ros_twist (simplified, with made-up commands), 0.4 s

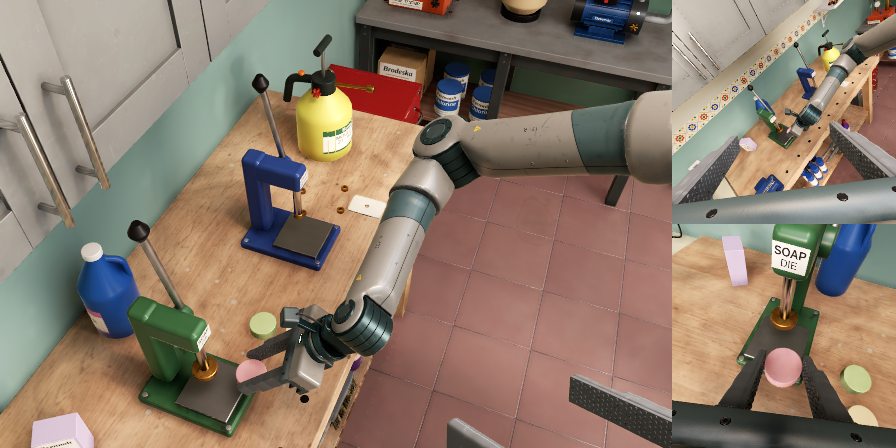R 687 -370 89, 65 -29 -70, -41 -91 0, 51. L 478 2 557, 32 -81 -50, -94 -19 -29, 128. Camera 685 183 1031, -17 -66 -73, -97 26 0

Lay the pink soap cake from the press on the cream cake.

right_twist: {linear: {x: -0.148, y: -0.098, z: 0.051}, angular: {x: 0.00, y: 0.00, z: 0.00}}
right_gripper: {position: 0.041}
left_twist: {linear: {x: -0.001, y: -0.001, z: 0.000}, angular: {x: 0.00, y: 0.00, z: 0.00}}
left_gripper: {position: 0.128}
